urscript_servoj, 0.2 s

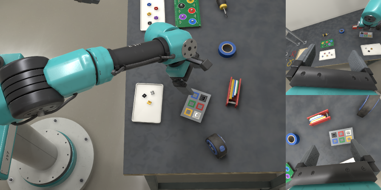R joints -20 63 58 128 -52 69, 796 33 125, 47 -21 -86, -41 -91 0, 91. L joints -11 4 133 41 -32 104, 520 269 317, 92 3 -39, -14 -90 -41, 94. Camera 706 -413 958, -7 43 -90, 100 -1 -9
servoj([-0.3430, 1.0965, 1.0083, 2.2400, -0.9145, 1.2110]) # right
rq_move(9) # right
servoj([-0.2006, 0.0709, 2.3236, 0.7075, -0.5533, 1.8084]) # left
rq_move(0) # left

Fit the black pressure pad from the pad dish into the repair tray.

servoj([-0.3487, 1.0882, 1.0191, 2.2379, -0.9151, 1.2188]) # right
rq_move(0) # right
